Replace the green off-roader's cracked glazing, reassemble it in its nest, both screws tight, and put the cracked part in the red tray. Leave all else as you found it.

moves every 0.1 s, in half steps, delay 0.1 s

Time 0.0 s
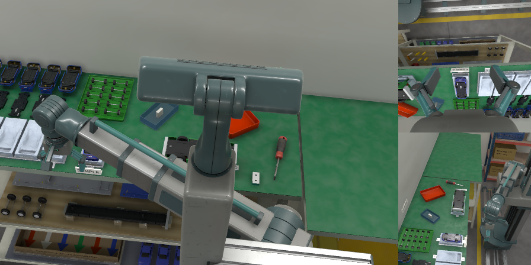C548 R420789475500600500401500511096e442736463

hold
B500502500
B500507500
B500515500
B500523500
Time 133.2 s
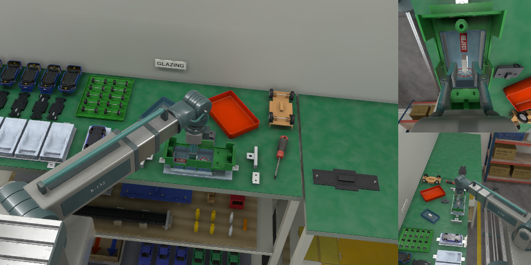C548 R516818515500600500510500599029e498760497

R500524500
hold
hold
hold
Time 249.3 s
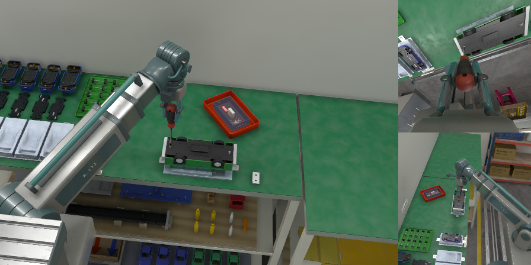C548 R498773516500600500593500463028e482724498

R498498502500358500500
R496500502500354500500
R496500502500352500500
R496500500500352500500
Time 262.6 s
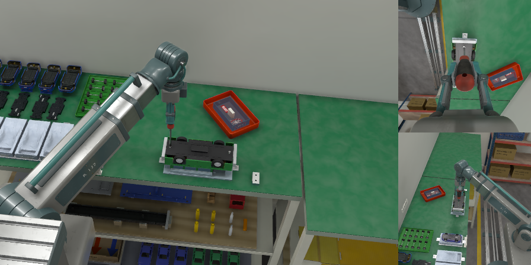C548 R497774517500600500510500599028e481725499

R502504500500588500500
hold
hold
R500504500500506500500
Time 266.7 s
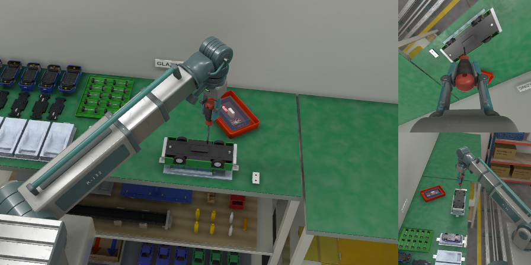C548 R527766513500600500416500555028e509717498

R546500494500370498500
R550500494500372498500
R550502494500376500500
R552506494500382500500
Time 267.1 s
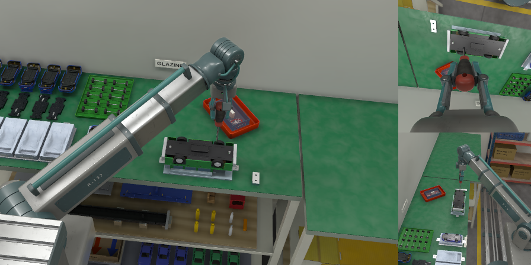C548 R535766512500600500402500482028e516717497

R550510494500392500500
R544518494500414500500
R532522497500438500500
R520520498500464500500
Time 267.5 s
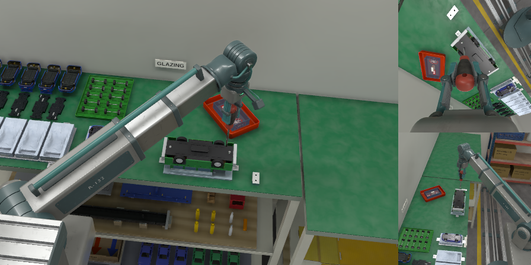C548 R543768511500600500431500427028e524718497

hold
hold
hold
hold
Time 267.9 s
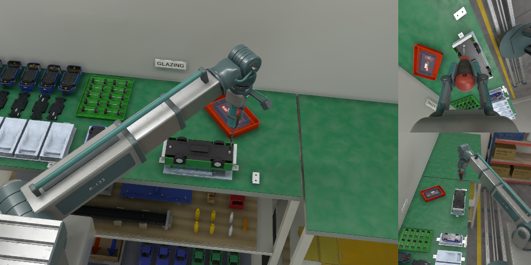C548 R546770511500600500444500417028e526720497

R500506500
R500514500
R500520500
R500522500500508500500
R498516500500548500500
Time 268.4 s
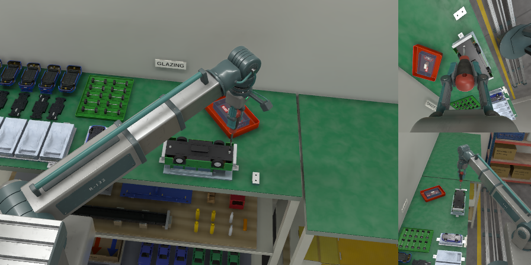C548 R546772511500600500444500417028e526722497

R496508500500596500500
R496504500500630500500
R496504502500646500500
R498504502500650500500
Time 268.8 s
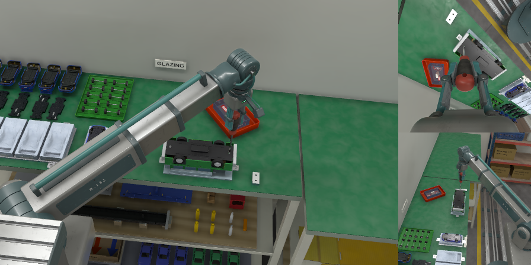C548 R545774511500600500414500449028e526723497

R498504502500652500500
R498504504500652500500
R500504504500652500500
R500504504500652500500
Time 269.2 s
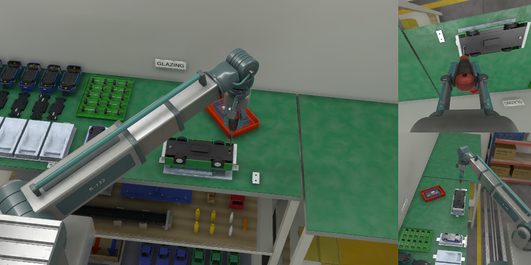C548 R545774511500600500406500533028e525723497

R502504504502652500500
R502504504502654500500
R502504504500654500500
R504504502500652500500
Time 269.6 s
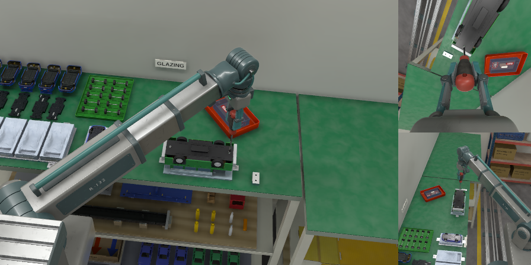C548 R545774512500600500466500594028e525723498

R504504502500652500500
R504504500502652500500
R504504500500652500500
R504504500500652500500
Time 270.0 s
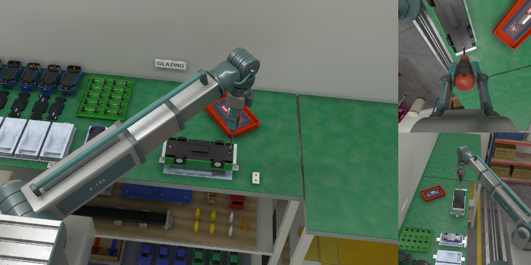C548 R546774512500600500551500586028e526723498

R504504500500652500500
R504504498500654500500
R502504498500654500500
R502504496500654500500
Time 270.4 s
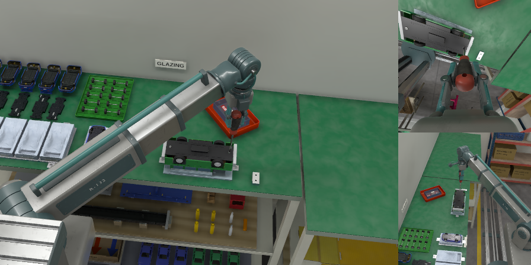C548 R546774512500600500599500515028e527723498

R500504496500644500500
R500504498500602500500
R500504498500556500500
hold
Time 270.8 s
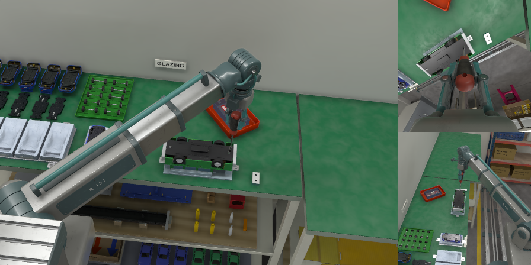C548 R546774511500600500579500439028e527723497

hold
hold
hold
R500494502500492500500
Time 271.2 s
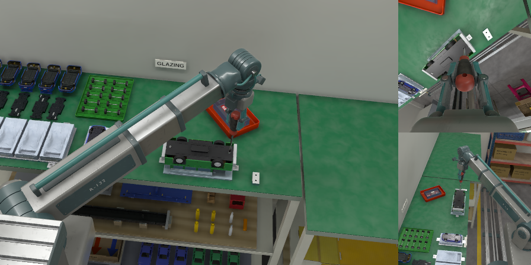C548 R546774511500600500573500432028e527723497

R500486502500478500500
R500484502500438500500
R500490502500398500500
R500496502500368500500
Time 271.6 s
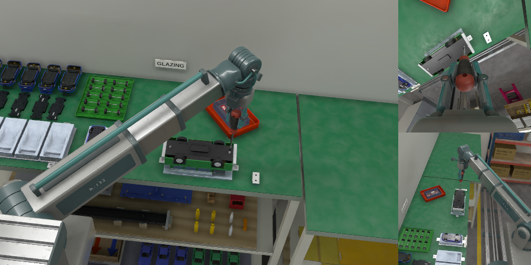C548 R546772511500600500585500448028e527722497

R498498504500356500500
R498500502500352500500
R498500502500352500500
R498500500500352500500
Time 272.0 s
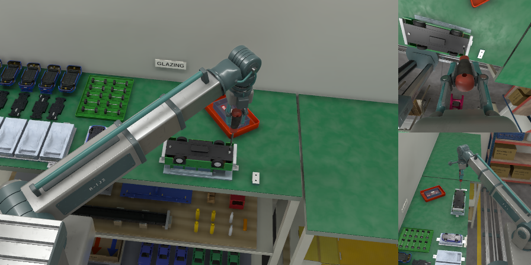C548 R546772512500600500596500528028e527722498

R496500500500352500500
R496500500500352500500
R496500500500352500500
R498500498500352500500
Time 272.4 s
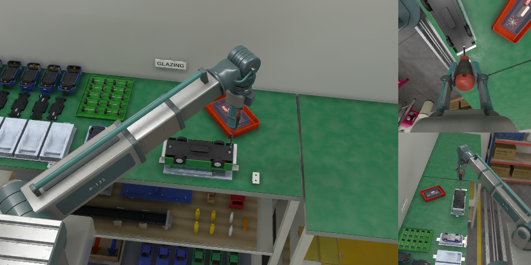C548 R546772512500600500541500591028e526722498

R498498498500352500500
R498498496500352500500
R498500496500352500500
R500500496500352500500
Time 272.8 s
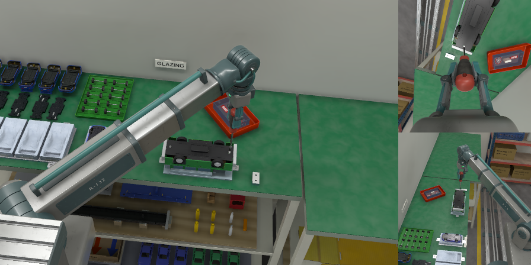C548 R545772512500600500458500591028e526722498

R500500498500350500500
R502500498500350500500
R502500498500352500500
R502500498500352500500
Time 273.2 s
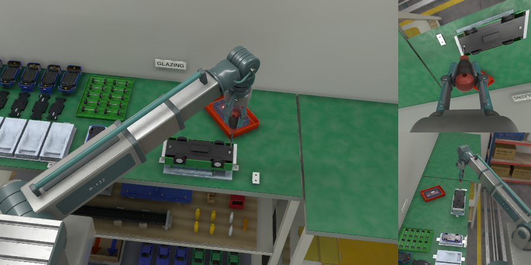C548 R545772511500600500403500526028e526722497

R502500498500352500500
R502500498500352500500
R504500498500360500500
R502508500500400500500
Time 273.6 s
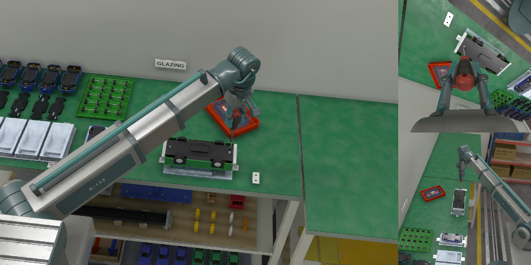C548 R546772511500600500417500444028e526722497

R502516500500452500500
R498516500500528500500
R498510500500590500500
R496502500500630500500
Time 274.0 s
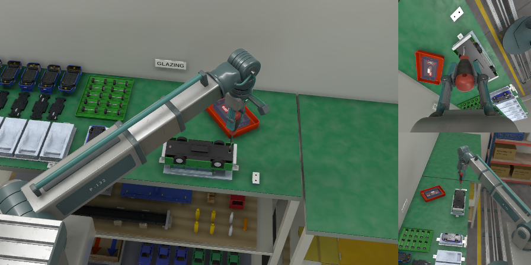C548 R546774511500600500430500429028e526723497

R496504502500644500500
R496504502500650500500
R498504504500652500500
R498504504500652500500
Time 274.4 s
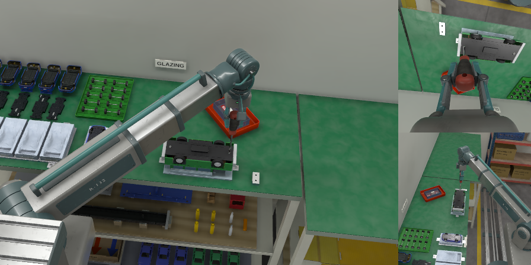C548 R545774511500600500400500503028e526723497

R500504504500652500500
R500504504502652500500
R502504504502652500500
R502504504502652500500
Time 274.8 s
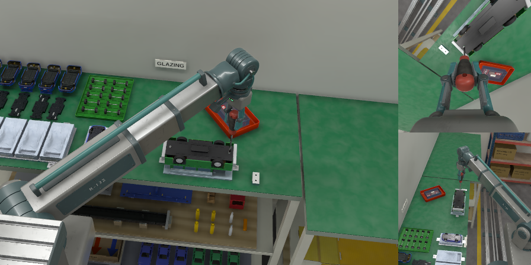C548 R545774512500600500439500579028e526723498

R504504504500652500500
R504504504500652500500
R504504502500652500500
R504504502500652498500
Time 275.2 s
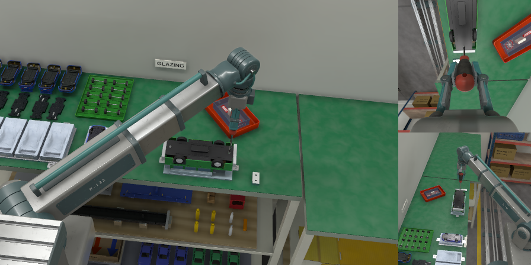C548 R546774512500600500522500598028e526723498

R504504500500652498500
R504504500500652498500
R504504498500652500500
R504504498500652500500
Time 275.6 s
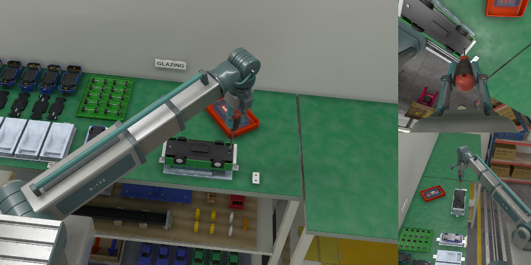C548 R546774512500600500589500546028e527723498

R504504498500652500500
R502504496500654498500
R502504496500646498500
R502504498500604498500
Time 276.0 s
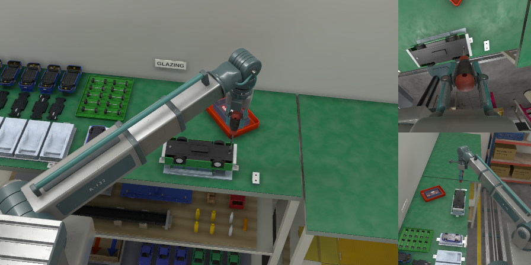C548 R546774512500600500592500461028e527724498

R502502498500556500500
hold
R500502500
hold
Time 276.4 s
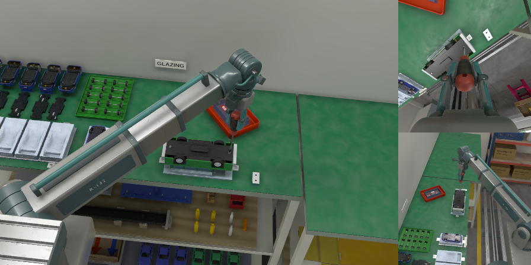C548 R547774511500600500573501432028e527724497

hold
R500494502500494498500
R500486502500478500500
R500484502500438500500
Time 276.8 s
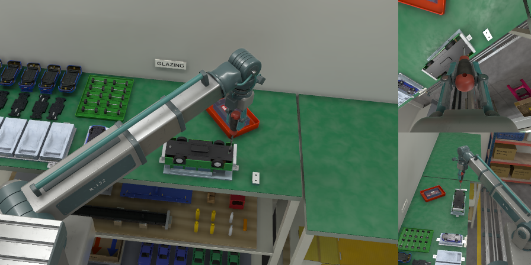C548 R547774511500600500574500433028e527723497

R498490502500398500500
R498496502500370500500
R498500502500358500500
R498500502500352500500
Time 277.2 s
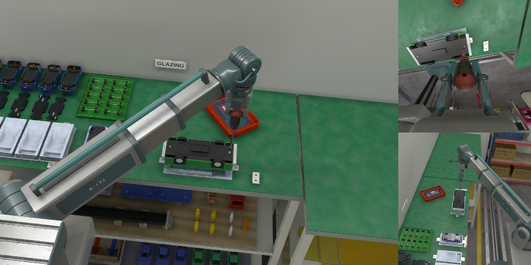C548 R546772512500600500599500485028e527722498

R498500502500352500500
R496500500500352500500
R496500500500352500500
R496498498500352500500
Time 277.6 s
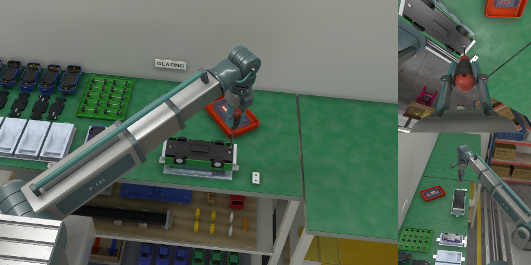C548 R546772512500600500576500565028e527722498

R498498500500352500500
R498500498500352500500
R498500498500350500500
R498500496500350500500
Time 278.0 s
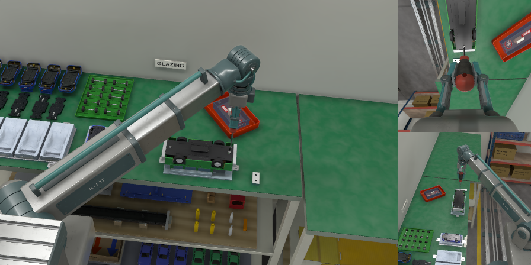C548 R545772512500600500500500600028e526722498

R498500496500352500500
R500500496500352500500
R500500498500352500500
R502500498500352500500
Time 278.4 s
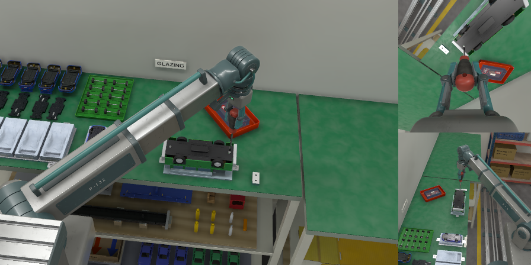C548 R545772511500600500424500565028e526722497

R502500498500352500500
R502500498500350500500
R502498498500350500500
R504498498500352500500
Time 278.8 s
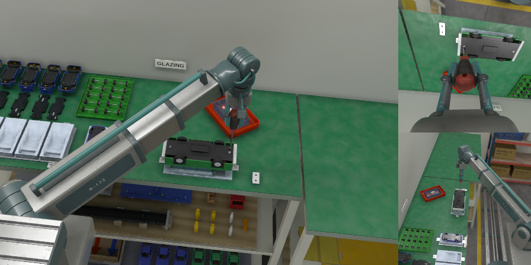C548 R545772511500600500401500483028e526722497

R504500498500360500500
R502510500500400500500
R500516500500454500500
R498516500500528500500
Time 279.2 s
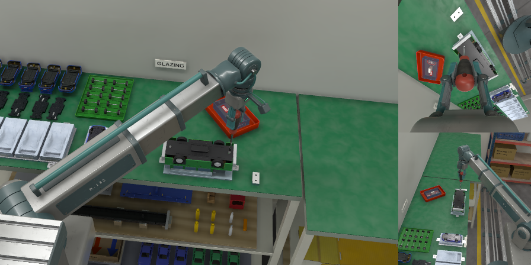C548 R546773511500600500437500423028e526722497

R498510500500590500500
R496504500500628500500
R496504502500644500500
R496504502500650500500
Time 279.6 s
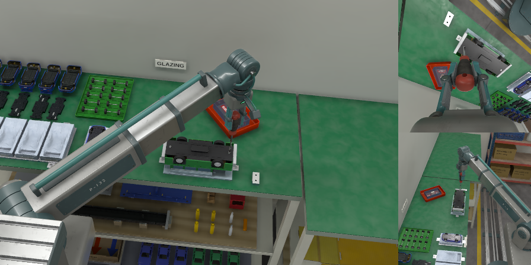C548 R546774511500600500408500461028e526724497

R498504504500652500500
R498504504500652500500
R500504504500652500500
R500504504502652500500
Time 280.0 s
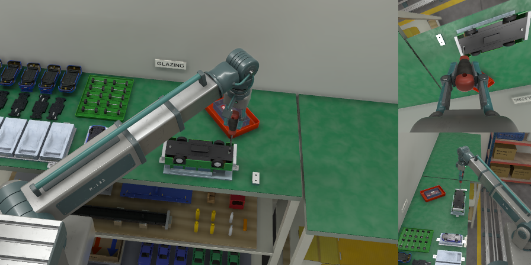C548 R545774511500600500411500545028e525724497

R502504504502652500500
R502504504502652500500
R504504504500652500500
R504504504500652500500
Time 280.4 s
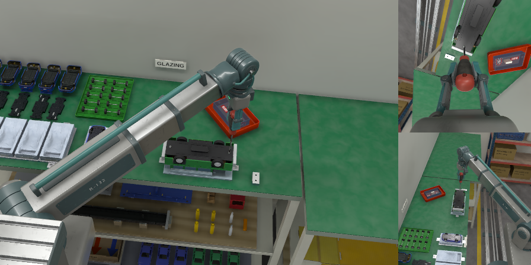C548 R545774512500600500478500598028e526724498

R504504502500652500500
R504504502500652500500
R504504500500652498500
R504504500500654498500
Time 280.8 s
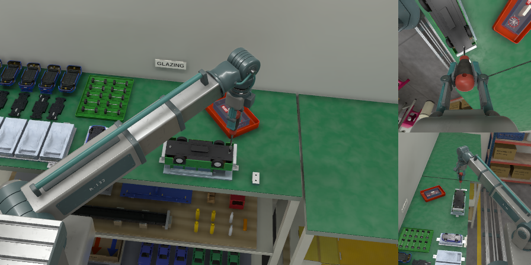C548 R546774512500600500561500579028e526724498

R504504498500654498500
R504504498500652500500
R504504496500652500500
R502504496500652500500
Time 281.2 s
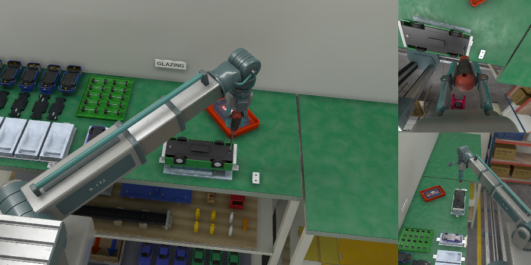C548 R546774512500600500600500503028e527724498

R502504496500644498500
R500504498500604500500
hold
R500504500500522500500
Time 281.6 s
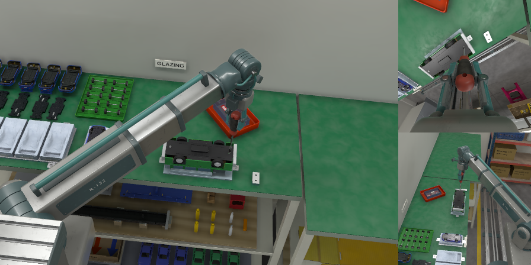C548 R546774511500600500576500435028e527724497

hold
hold
hold
R500494500500492500500
R500486502500478500500
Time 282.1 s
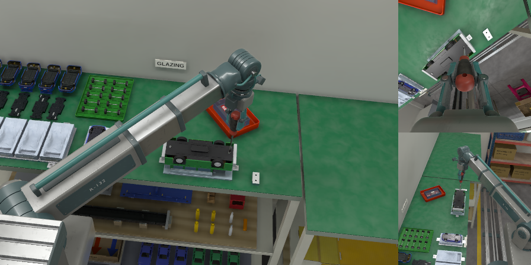C548 R546774511500600500573500432028e527724497

R500484502500438500500
R498490502500398500500
R498496502500368500500
R498500504500358500500
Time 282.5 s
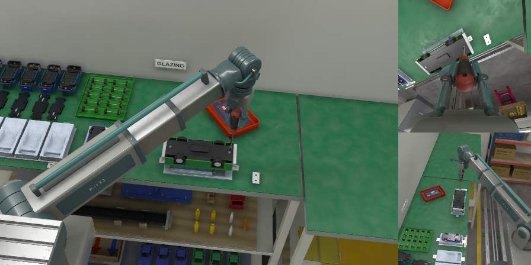C548 R546772512500600500590500456028e527722497

R498500502500354500500
R498500502500352500500
R498500500500352500500
R496498500500352500500
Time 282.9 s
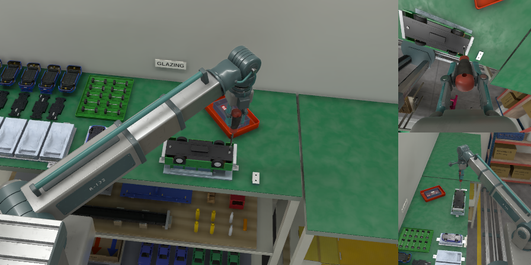C548 R546772512500600500593500537028e527722498

R496498498500352500500
R496500498500352500500
R498500498500350500500
R498500498500350500500
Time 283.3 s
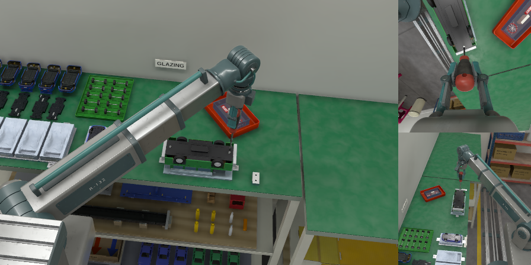C548 R545772512500600500532500595028e526722498

R500500498500352500500
R500500496500352500500
R500500496500352500500
R500500496500352500500
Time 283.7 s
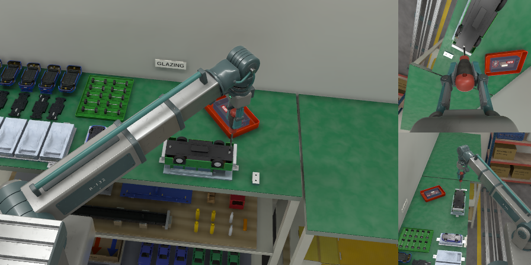C548 R545772512500600500448500586028e526722497

R502500498500352500500
R502498498500352500500
R502500498500350500500
R502500498500350500500
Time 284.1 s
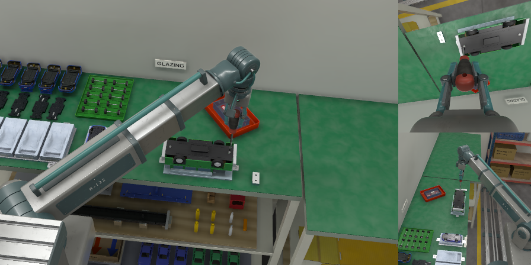C548 R545772511500600500401500516028e526722497

R502500498500352500500
R504500500500360500500
R502508500500400500500
R502516500500454500500
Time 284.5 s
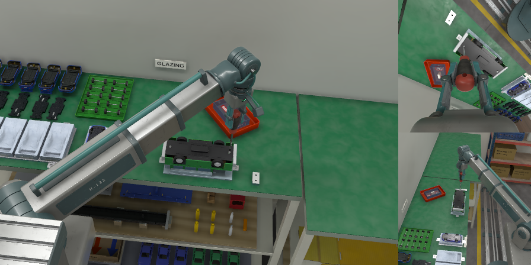C548 R546772511500600500423500436028e526722497

R498516500500528500500
R496510500500590500500
R496504500500628500500
R496504502500644500500
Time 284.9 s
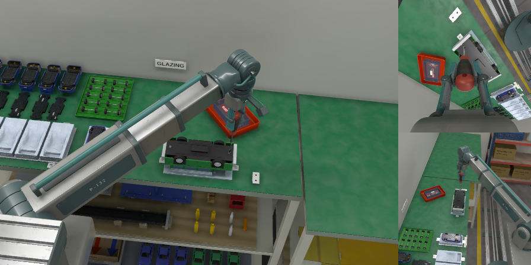C548 R546774511500600500424500435028e526724497

R498504502500650500500
R498504504500652500500
R498504504500652500500
R500504504500652500500
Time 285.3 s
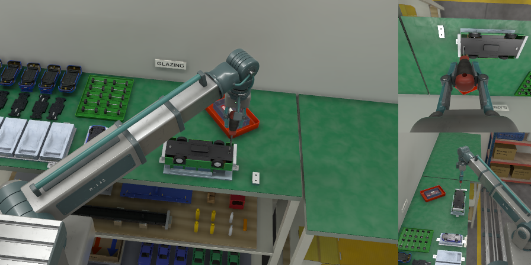C548 R545774511500600500401500514028e526724497

R500504504502652500500
R502504504502652500500
R502504504500652500500
R502504504500652500500
